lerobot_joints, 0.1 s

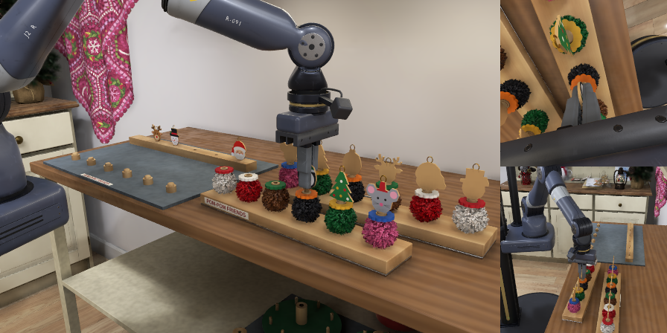R joints 67 55 58 0 67 -138, 287 -533 101, 0 1 -100, -94 33 0, 2. Torso joints 518. Base. Camera -411 -767 348, 86 42 -29, 43 -90 -3
{"j1.pos": 67.1, "j2.pos": 55.5, "j3.pos": 57.6, "j4.pos": 0.3, "j5.pos": 67.4, "j6.pos": -137.7, "grip.pos": 2, "t1.pos": 517.6, "forward.pos": 0.0, "left.pos": 0.0, "turn_left.pos": 0.0}

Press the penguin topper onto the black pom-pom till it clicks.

{"j1.pos": 67.0, "j2.pos": 56.1, "j3.pos": 57.9, "j4.pos": 0.3, "j5.pos": 66.4, "j6.pos": -137.7, "grip.pos": 0, "t1.pos": 517.6, "forward.pos": 0.0, "left.pos": 0.0, "turn_left.pos": 0.0}
